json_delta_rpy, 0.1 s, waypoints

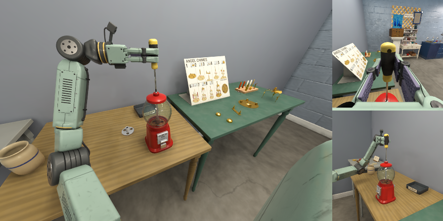R 638 -258 470, -33 -94 -6, -94 33 1, 31. Base. Camera 230 -49 523, 70 -46 -55, -55 -83 0

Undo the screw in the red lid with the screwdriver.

{"arm": {"position": {"x": -0.5, "y": 0.0, "z": -3.0}, "rotation": {"roll": 0.6, "pitch": 0.0, "yaw": 13.7}, "grip": 0.15}, "base": {"forward": 0.4, "left": -0.3, "turn_left": 0.0}}
